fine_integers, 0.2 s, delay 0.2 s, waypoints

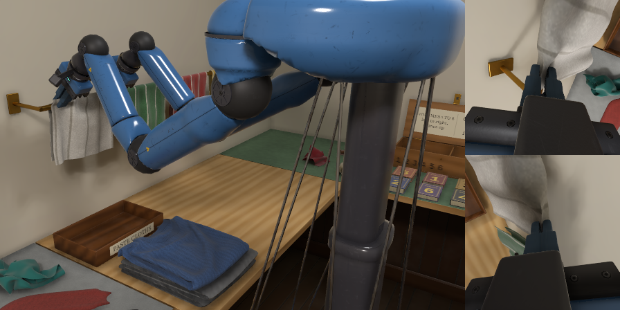R 750 -61 486, 71 0 -71, 71 0 71, 3. L 750 119 486, 71 0 -71, -71 0 -71, 10. Base. Camera -336 912 769, 50 -80 -33, -84 -54 2
74950,-6092,48631,17598,17563,7285,338,75012,11858,48623,-17587,17578,-7301,994,0,0,0

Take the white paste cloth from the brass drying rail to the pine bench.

74568,-6143,49030,17576,17532,7366,22,74551,11837,49033,-17567,17612,-7349,354,12,-3,-1
